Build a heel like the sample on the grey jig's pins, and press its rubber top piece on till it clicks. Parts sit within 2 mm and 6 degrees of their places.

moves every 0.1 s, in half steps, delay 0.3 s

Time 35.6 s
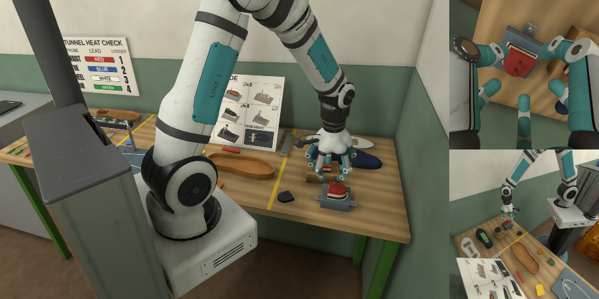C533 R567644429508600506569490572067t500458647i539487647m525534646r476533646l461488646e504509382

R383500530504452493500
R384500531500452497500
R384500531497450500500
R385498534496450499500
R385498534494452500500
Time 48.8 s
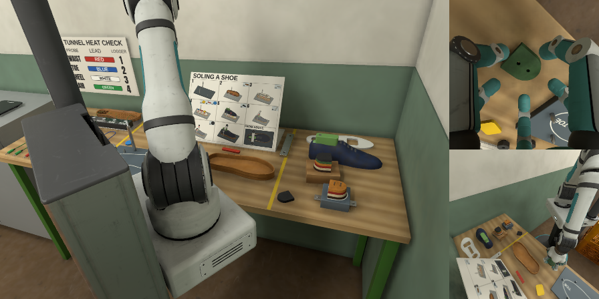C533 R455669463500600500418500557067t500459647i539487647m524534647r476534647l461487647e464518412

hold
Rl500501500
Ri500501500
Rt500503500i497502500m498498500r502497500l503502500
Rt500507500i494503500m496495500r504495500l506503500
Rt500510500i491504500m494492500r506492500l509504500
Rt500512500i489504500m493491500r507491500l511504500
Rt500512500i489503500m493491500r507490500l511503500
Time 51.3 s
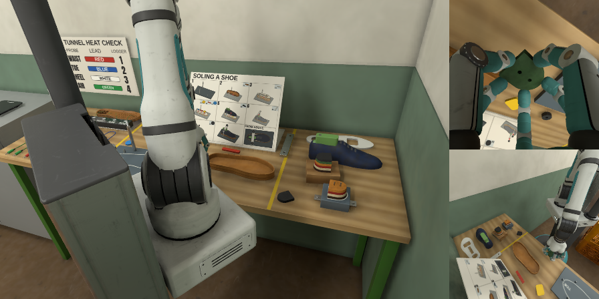C533 R463648460499600510431492572046t500469646i529491646m519525646r482524646l471491646e470506391

R600496468515578508500
R602498470510578509500
R602500470506578511500
R602500470505580512500
R602500470505580512500
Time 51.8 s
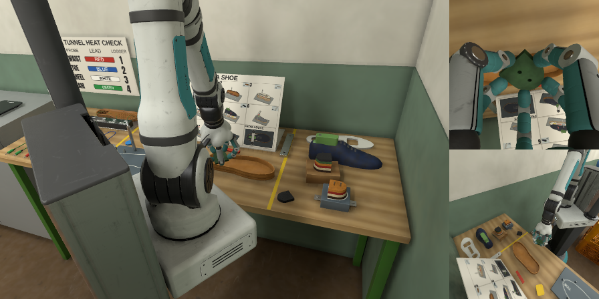C533 R486642453503596527487474596046t500469646i529491646m519525646r482524646l471491646e476502374

R603500468506580511500
R603500468506578511500m498495498r501498499
R604500469506578511500
R603500471505580512500
R603500471501578514500
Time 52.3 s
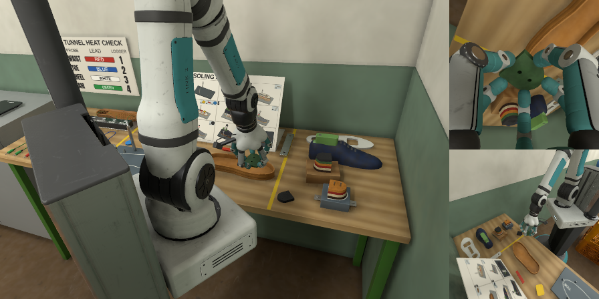C533 R516642445513596527563471572046t500469646i529491646m519525646r482524646l471491646e480502373

R602498470495578517500
R602498470493578520500
R606500471490574523500
R610502469487570523500
R611512468486556519500
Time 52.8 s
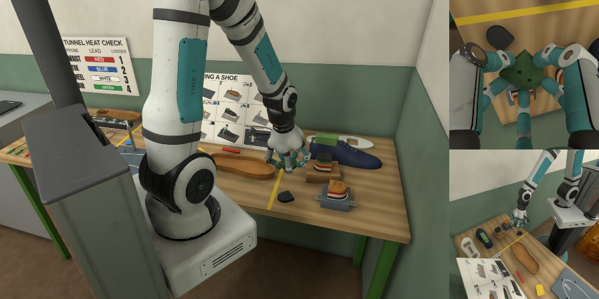C533 R543642437516597518598482511045t500469646i529491646m519525646r482524646l471491646e489504377

R604522469487540515500
R574532477492522509500
R537536488497510503500
R511524494
hold
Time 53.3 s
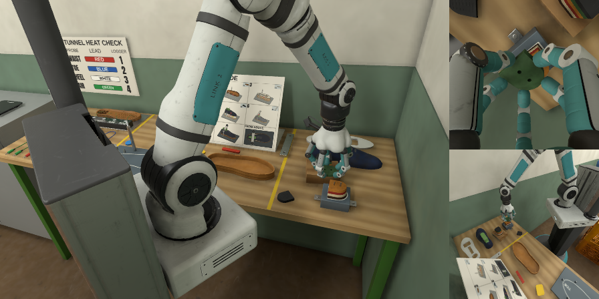C533 R571645428502600502590499456045t500469646i529491646m519525646r482524646l471491646e510512385

hold
Ri497500499m498496499r501499500l505500498
hold
R500502497500498500500
R500504497
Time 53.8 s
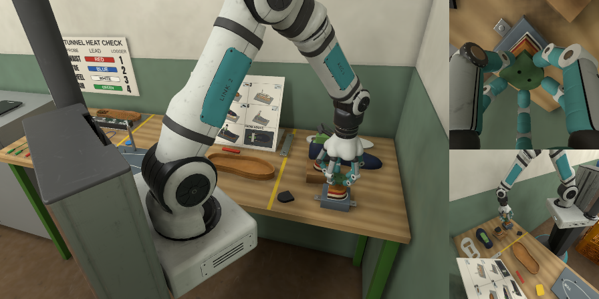C533 R576650427500600500588500452045t500469646i529491646m519525646r482524646l471491646e515516387

R500506497
R500506497
R498508496
R497508497
R499508499
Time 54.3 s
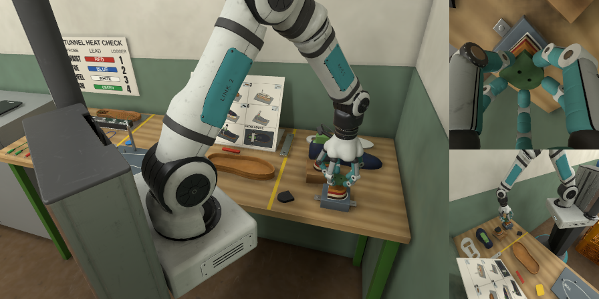C533 R577651427500600500588500453046t500469646i529490646m519525646r482524646l471490646e516517387

R500508497
R500510497
R500510500
R500508500
R499506499
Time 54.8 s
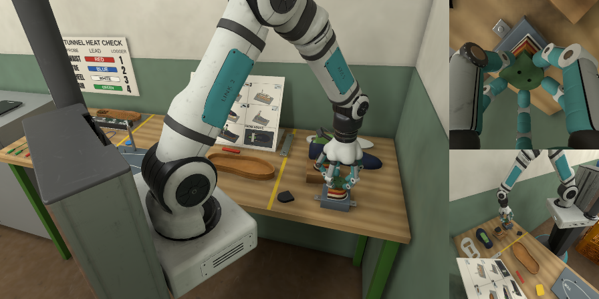C533 R576653427500600500588500453046t500469646i529490646m519525646r482524646l471490646e517518388

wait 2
Ri498501499m498497499l503501499
R499498499t500501500i499500500m499499500r500499500l501500500
Rt500499500i501500500m501500500r500501500l499500500
R500496497m501500500
R500494497t500499500i501499500m501501500r499501500l499499500
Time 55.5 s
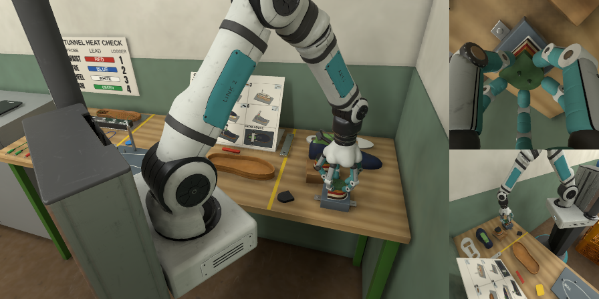C533 R576656427500600500588500453046t500469646i529491646m519526646r482524646l470491646e518519389

R499490499t500499500i501499500r499501500l499499500
R499474499t500497500i503499500m502503500r498503500l497499500
R493456499501500499500t500493500i507498500m504506500r495507500l493498500
R460444502508500488500t500493500
R425444509516502479500i506498501
R397462513516502482500i503499501m501502500l497499500
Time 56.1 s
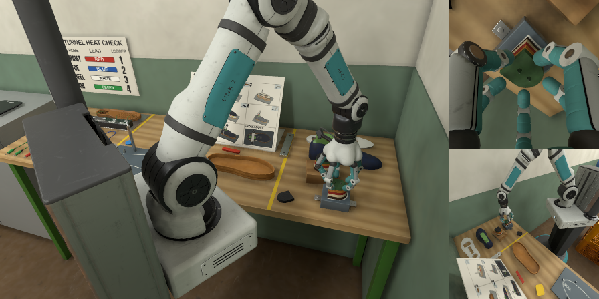C533 R576653427500600500588500453050t500467646i531490646m520527646r481526646l469490646e517517388

R388486516511502491500t500499500
R388512518506502500500
R396534518501502508500
R420562515490502518500
R448582510481502521500
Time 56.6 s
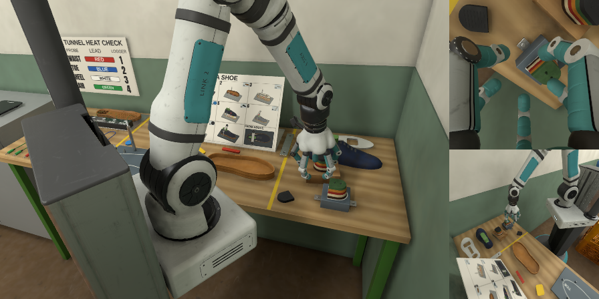C533 R556643430513599510587493452064t500460646i538487647m524532646r476532646l462488646e496506379

R475576504485502516500
R492554501493500507500
R498526496
hold
hold
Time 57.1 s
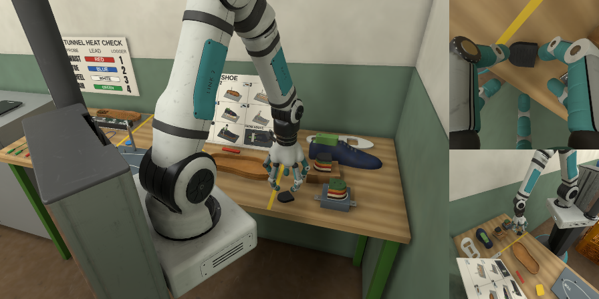C533 R538659434501600501587499450065t500460646i538487647m524533646r476532646l461488646e500511391

hold
R501512499
R500526497
R500538497
R500540497
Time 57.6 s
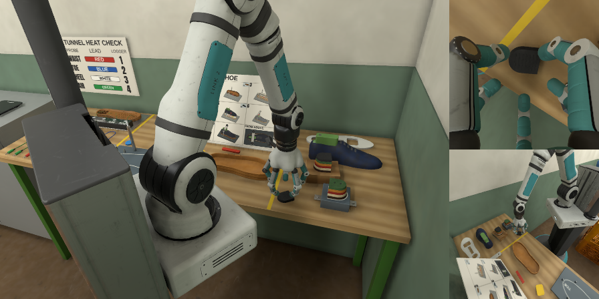C533 R537663434501600500587500450065t500460646i538487647m524533646r476532646l461488646e503513393

R500534497
R500522497
R500510497
Ri501500500
Rr500501501l500500501
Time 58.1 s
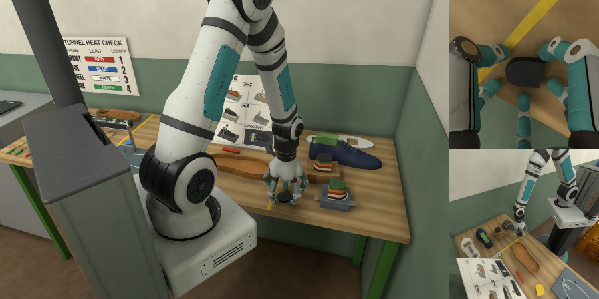C533 R538672433500600500587500450065t500460646i538487647m524533646r476532646l461488646e508518399

hold
Rt500501501i500501501m500499501r500500501
Rt500504500i496502500m497496500r502497500l503501500
Rt500508500i493503500m495494500r504494500l507502500
R500508497t500511500i489504500m493491500r506491500l510503500
Rt500512500i489503500m493490500r507491500l511503500
Rt500512500i489503500m493490500r507491500l510503500
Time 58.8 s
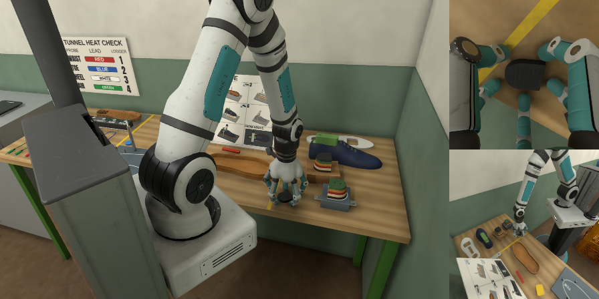C533 R538672434500600500587500450064t500460647i538488647m523532647r477532647l462488646e508518399

Rt500505500i498500500m500499500r503496500l504501500
Rt500502499i497501499m498497499r502498499l503501499
Rt500503498i496502498m497496498r502497498l504502498
hold
Rm497496498
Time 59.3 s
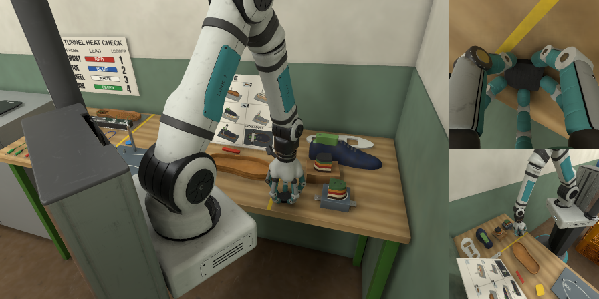C533 R538672434500600500587500450043t500472647i528491647m518525647r483524647l470490647e508518399

Ri496502498
hold
R498504496
R498488496
R500466494500498500500
R503430497504486496500
R504410496507468493500
R508418494509446490500
R514438493508432485500l505501499
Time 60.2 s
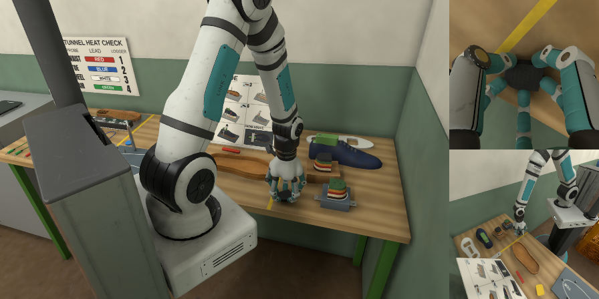C533 R538669433500600500587500451043t500472647i527491647m517525647r482524647l470490647e506516397

R519452493505426483500
R525458493502422483500
R532464491496422486500
R538470491492422488500
R542476492491422489500
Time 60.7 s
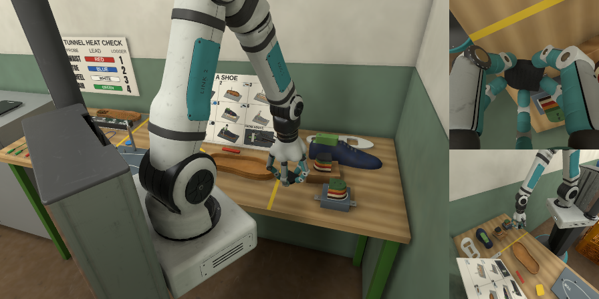C533 R541651433509599509600491498043t500472647i527491647m517525647r482524647l470490647e494506382

R546482490491422489500
R546490487488422489500
R547494489488422489500
R549496490487424491500
R549500490487424494500
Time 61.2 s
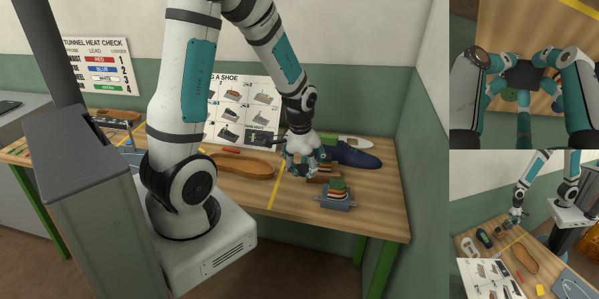C533 R551643431512599512574483565043t500472647i527491647m517525647r482524647l470490647e494505378

R548502491484422500500
R547504489483422504500
R552510490485426508500
R555518490486432509500
R542528492489452509500
